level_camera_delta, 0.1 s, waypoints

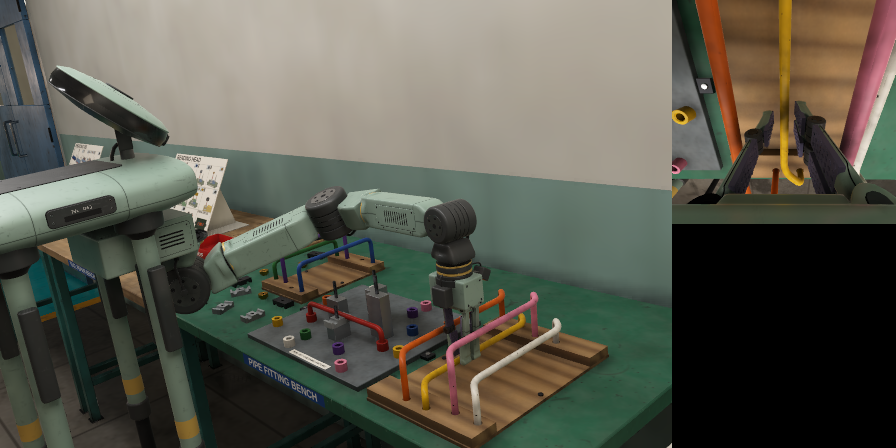R 154 587 1150, 0 100 0, 63 0 -78, 26. Base. Camera 652, -4 27 96, 99 13 0

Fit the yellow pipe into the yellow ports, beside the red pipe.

R500506499500500500500 B500500500
